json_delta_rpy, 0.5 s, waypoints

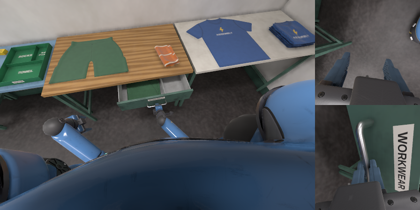R 483 -91 46, 80 0 -61, 61 0 80, 12. L 369 382 222, 32 0 -95, -90 -31 -31, 70. Base. Camera 94 -12 894, 42 -9 -90, -20 -98 0

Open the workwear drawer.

{"right": {"position": {"x": -42.1, "y": -0.5, "z": -1.2}, "rotation": {"roll": 0.1, "pitch": 0.8, "yaw": 0.2}, "grip": 0.00}, "left": {"position": {"x": -1.6, "y": 0.0, "z": 0.9}, "rotation": {"roll": 0.0, "pitch": -0.1, "yaw": 0.0}}, "base": {"forward": 0.1, "left": 0.0, "turn_left": 0.0}}
